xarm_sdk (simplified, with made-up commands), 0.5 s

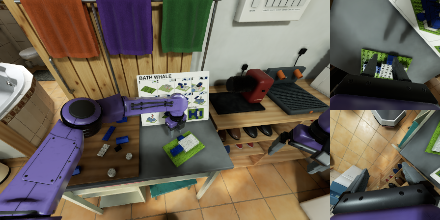R 350 -377 237, 0 0 -100, 50 86 0, 94. L 548 -16 69, 0 0 -100, 65 -76 0, 42. Base. Camera 132 5 639, 71 5 -70, 7 -100 0
right.set_servo_cartesian([350.4, -377.2, 236.9, -180.0, -0.1, 149.9])
right.set_gripper_position(850)
left.set_servo_cartesian([547.7, -15.6, 68.8, 179.9, -0.3, 40.5])
left.set_gripper_position(381)
base.move(0.0, 0.0, 0.0)

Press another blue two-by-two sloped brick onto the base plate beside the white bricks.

right.set_servo_cartesian([350.4, -376.1, 237.1, -179.9, -0.1, 149.9])
left.set_servo_cartesian([532.8, 124.3, 80.8, 180.3, 0.2, 53.1])
left.set_gripper_position(402)
